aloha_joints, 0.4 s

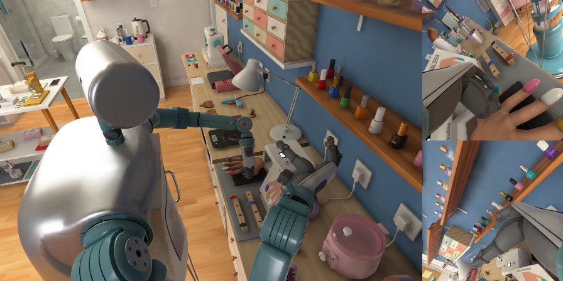R joints 33 16 -13 131 48 -56 96, 471 -46 482, 11 98 14, 99 -9 -9, 96, tips 15 -12 123, 21 106 124, 4 106 125. L joints 39 52 -43 81 -87 74 101, 437 314 59, 0 6 -100, 0 100 6, 4, tips 17 -33 106, 19 -58 107, 7 -46 63. Torso joints 348. Base. Camera 203 -489 863, 9 80 -59, 98 -18 -9
[0.678, 0.903, -0.755, 1.415, -1.523, 1.294, 1.760, 0.04, 0.017, -0.033, 0.106, 0.019, -0.058, 0.107, 0.007, -0.046, 0.063, 0.573, 0.283, -0.219, 2.291, 0.841, -0.978, 1.675, 1.00, 0.015, -0.012, 0.123, 0.021, 0.106, 0.124, 0.004, 0.106, 0.125, 0.348, 0.000, 0.000, 0.000]

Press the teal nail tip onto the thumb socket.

[0.674, 0.896, -0.743, 1.425, -1.491, 1.292, 1.766, 0.10, 0.017, -0.030, 0.106, 0.018, -0.064, 0.107, 0.007, -0.045, 0.068, 0.573, 0.283, -0.219, 2.290, 0.842, -0.977, 1.675, 1.00, 0.015, -0.012, 0.123, 0.021, 0.106, 0.124, 0.004, 0.106, 0.125, 0.348, 0.000, 0.000, 0.000]
